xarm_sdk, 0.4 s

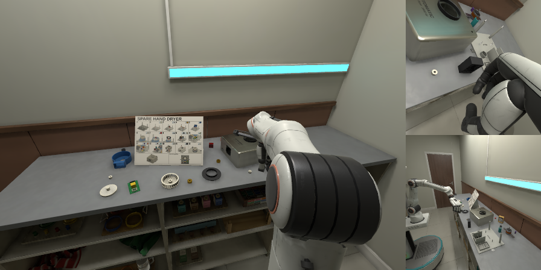R 581 -311 133, -12 -4 -99, 58 -81 -3, 12, tips 24 43 154, 25 90 156, 9 62 105, -14 57 93, -30 55 85. Base. Camera 30 134 649, 86 -21 -47, -24 -97 0
arm.set_servo_cartesian([581.0, -311.4, 133.3, -178.2, 6.9, 36.0])
arm.set_gripper_position(74)
arm.move_thumb(24.2, 42.7, 153.8)
arm.move_index(24.7, 89.7, 155.8)
arm.move_middle(8.9, 62.0, 104.9)
arm.move_ring(-14.1, 57.0, 93.5)
arm.move_little(-30.4, 55.5, 84.5)
base.move(0.0, 0.0, 0.0)

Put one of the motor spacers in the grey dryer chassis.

arm.set_servo_cartesian([634.0, -308.6, 83.9, -180.1, 8.8, 23.4])
arm.set_gripper_position(81)
arm.move_thumb(24.5, 42.0, 154.1)
arm.move_index(24.1, 91.3, 156.1)
arm.move_middle(8.7, 61.8, 104.5)
arm.move_ring(-14.3, 56.9, 93.0)
arm.move_little(-30.4, 55.5, 84.8)
